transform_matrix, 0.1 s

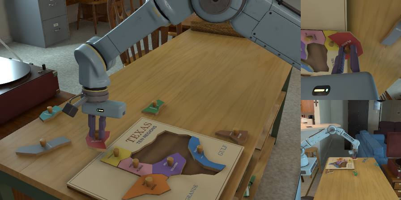R 668 179 77, -4 20 -98, 97 25 1, 14. Base. Camera 205 698 530, 44 -77 -47, -87 -49 0
matrix: -0.244 0.969 -0.043 0.668 0.948 0.247 0.201 0.179 0.206 0.008 -0.979 0.077; gripper: 0.014
base: 0.000 0.000 0.000

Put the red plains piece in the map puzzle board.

matrix: -0.535 0.837 -0.111 0.626 0.820 0.547 0.170 0.167 0.203 0.000 -0.979 0.077; gripper: 0.000
